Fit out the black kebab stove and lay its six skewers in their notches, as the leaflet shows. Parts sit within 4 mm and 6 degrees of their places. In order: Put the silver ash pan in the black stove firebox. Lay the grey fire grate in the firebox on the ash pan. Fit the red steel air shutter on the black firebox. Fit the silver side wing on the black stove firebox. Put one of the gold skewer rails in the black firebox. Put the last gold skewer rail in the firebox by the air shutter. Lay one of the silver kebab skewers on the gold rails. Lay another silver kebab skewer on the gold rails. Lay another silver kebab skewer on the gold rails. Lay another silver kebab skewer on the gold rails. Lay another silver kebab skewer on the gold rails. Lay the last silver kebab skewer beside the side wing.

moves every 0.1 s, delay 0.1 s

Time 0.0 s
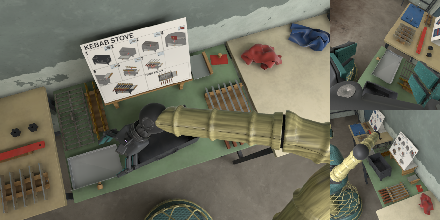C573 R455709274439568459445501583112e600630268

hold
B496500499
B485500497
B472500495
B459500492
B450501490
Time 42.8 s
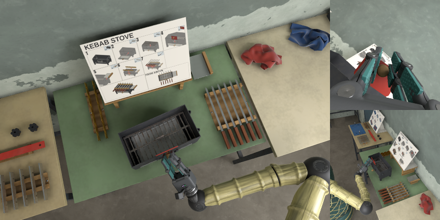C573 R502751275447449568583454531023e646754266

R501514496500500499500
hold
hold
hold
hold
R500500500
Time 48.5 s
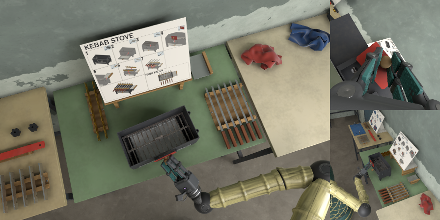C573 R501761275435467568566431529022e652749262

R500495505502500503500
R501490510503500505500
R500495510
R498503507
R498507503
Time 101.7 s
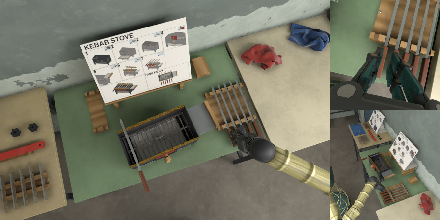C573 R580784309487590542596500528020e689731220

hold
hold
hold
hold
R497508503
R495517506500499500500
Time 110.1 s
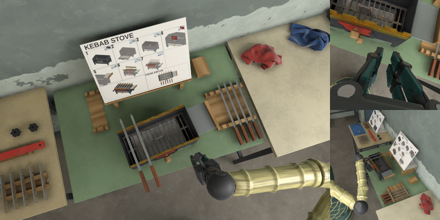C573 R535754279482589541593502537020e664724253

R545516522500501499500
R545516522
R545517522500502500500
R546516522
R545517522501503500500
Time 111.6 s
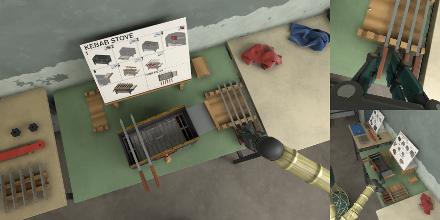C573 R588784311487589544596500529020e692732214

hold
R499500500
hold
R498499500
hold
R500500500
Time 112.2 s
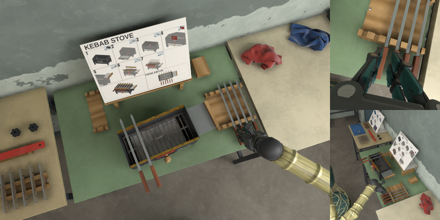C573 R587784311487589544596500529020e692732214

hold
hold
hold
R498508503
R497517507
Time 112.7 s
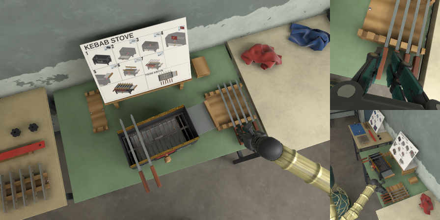C573 R588784311487589544596500529020e692732214

R496519509
R497517508
R498514506
R498511505
R498507503
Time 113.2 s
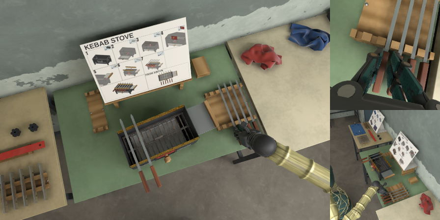C573 R586794316487589544596500529020e690732219

hold
hold
hold
hold
R499499500501500500480
hold
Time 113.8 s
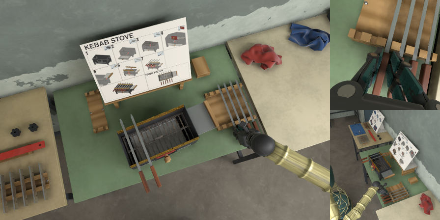C573 R586795316487589544596500529020e690732219

hold
hold
hold
hold
R500488499
R499474499
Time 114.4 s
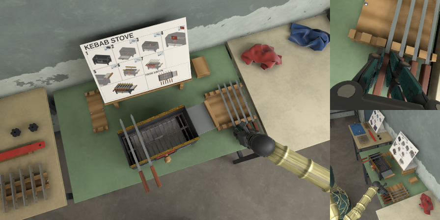C573 R586794316487589544596500529016e690732219

R493462496500499500500
R487455493
R482452490
R478453487500499500500
R474455485
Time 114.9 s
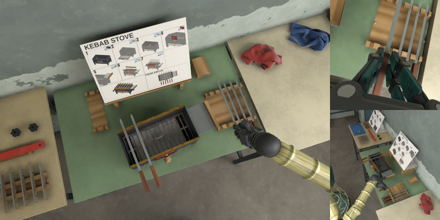C573 R580772313486589544596500530016e689731221

R470459484500499500500
R465464482
R461468480500498500500e481495531
R458474478
R453480475
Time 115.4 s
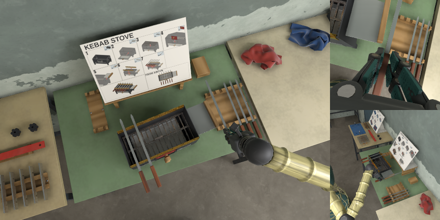C573 R563753303485589544595500532016e682727232

R452484476500499499500
R452489476500498499500
R452494476500498500500e465492536
R452497476e462495536
R452500476500499500500
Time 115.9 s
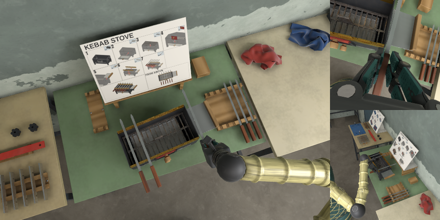C573 R534746288485589543594500534016e660722257

R452501477500498500500
R452503477
R453506478500498500500e452494530
R454507479e451497528
R457508481500498500500e454498524
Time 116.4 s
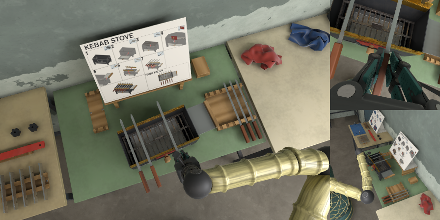C573 R508749276484589542593499536016e633717274

R467507486e465499517
R478504491
R489502495500499501500
R496501498
hold
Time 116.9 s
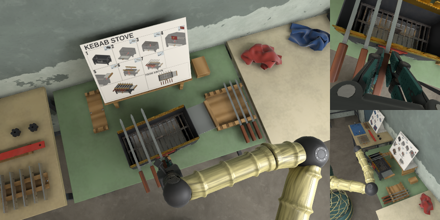C573 R497751272483589542592500538016e622717280

hold
hold
R501499499
R502499499
hold
hold
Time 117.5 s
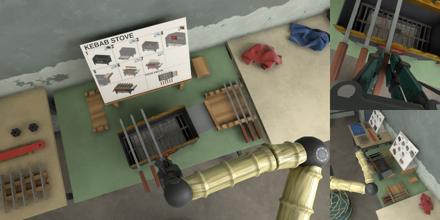C573 R498751271483589542592500538016e622717279

hold
R499505500501500501500
R498510500
R499511500501500501500
R499509500
R500508499
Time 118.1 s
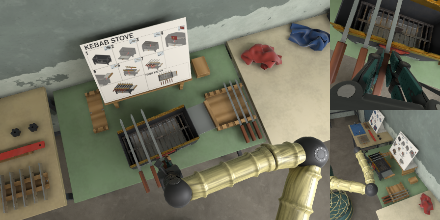C573 R497755272482589542592501538016e623719279

R500507499
R500504500
hold
hold
R499500499500500500510
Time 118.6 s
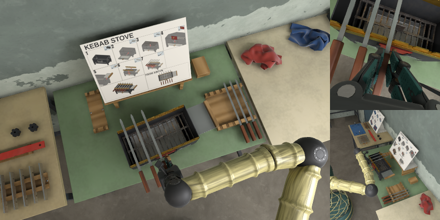C573 R497758272481589543592501538016e623720279

R499500499500500500504
hold
R500500500
hold
hold
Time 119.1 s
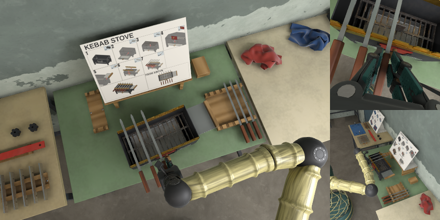C573 R497758272481589542592501538020e623720279

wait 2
R502489495
R505479490e502493499
R508475488
R513477491
R524482498499501500500
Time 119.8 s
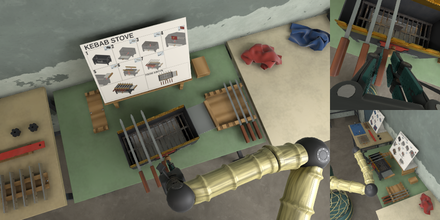C573 R499751268481588543592501538020e624717279

R536490505
R544498511e549508474
R547504515e554514469
R547509518500501500500e554515465
R547511519e551514462
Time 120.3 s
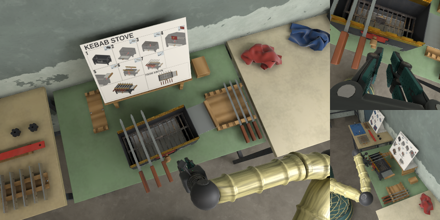C573 R522747273482589542593501537020e652720263

R547513520500501500500e549513459
R546514520e547513457
R546515520500501500500
R545515520
R545516521501501500500
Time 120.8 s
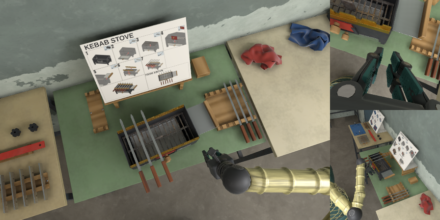C573 R548755284482589543593502536020e677727239

R544516521
R544516521500502500500
R544517521
R544517521501502499500
R544517521501503499500
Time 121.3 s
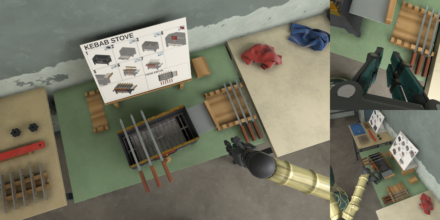C573 R573764296483589543594501534020e691730217

R543519522501503500500e514501471
R540522523501503500500e511499475
R532526523e506499485
R523528522501502500500e503500494
R512525517
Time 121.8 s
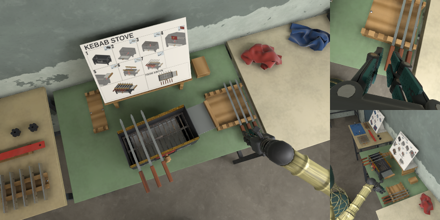C573 R593775307485588545595501530020e695730207

R503519511
R498510505
hold
hold
hold
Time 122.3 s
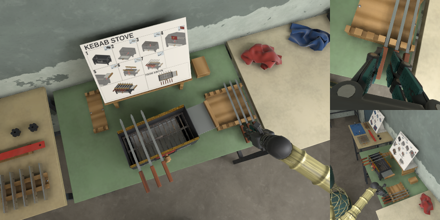C573 R596784313486588545596500529020e695730208

R498500500
hold
R498504502500500499500
R497512506
R497518509
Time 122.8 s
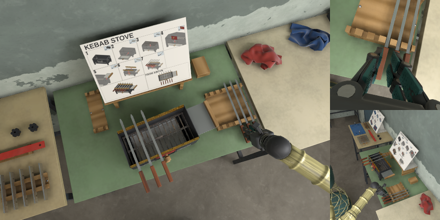C573 R595784313486588545596500529020e694731209

R497518509
R497515508500500500500
R497513507
R498510504
R499504501
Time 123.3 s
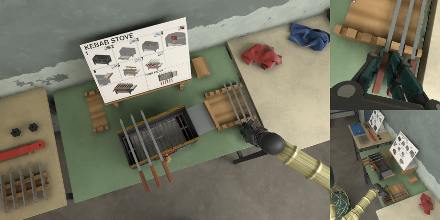C573 R594794318487588545596500529020e692731214

hold
hold
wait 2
R499499500
R498499500
hold
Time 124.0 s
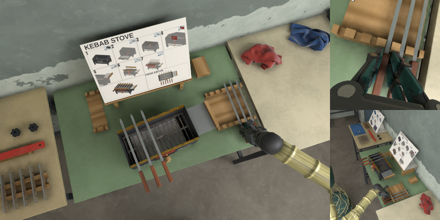C573 R594795319487588545596500529020e692731215

hold
hold
R500499499500500500481
hold
hold
R499500500
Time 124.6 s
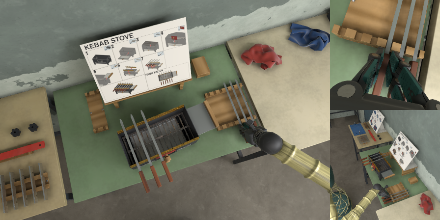C573 R594795319487588545596500529016e692731215

hold
hold
R499487500
R498474499
R491462495
R483455491
